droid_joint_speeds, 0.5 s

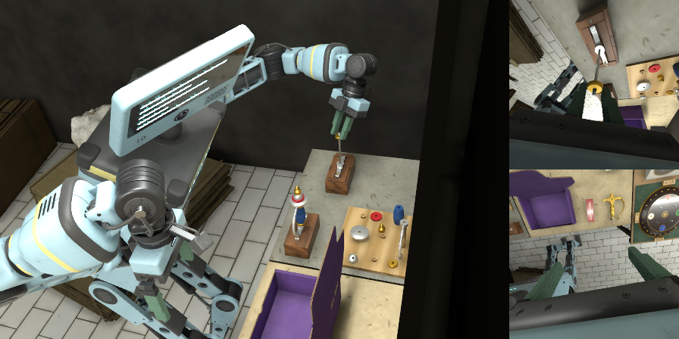R joints 46 128 16 104 138 -111 22, 289 -421 489, 0 0 -100, 0 -100 0, 110. L joints 104 65 -69 91 112 -105 82, 455 369 193, -29 -34 -89, 77 -63 -1, 26. Torso joints 405. Base. Camera 634 -895 1187, -26 71 -65, 96 23 -13

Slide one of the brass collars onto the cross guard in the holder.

[0.00, 0.00, 0.00, 0.00, 0.00, 0.00, 0.00, 0.00, -0.10, 0.00, -0.02, 0.00, -0.05, 0.10, -0.06, 0.85, 0.000, 0.000, 0.000, 0.000]
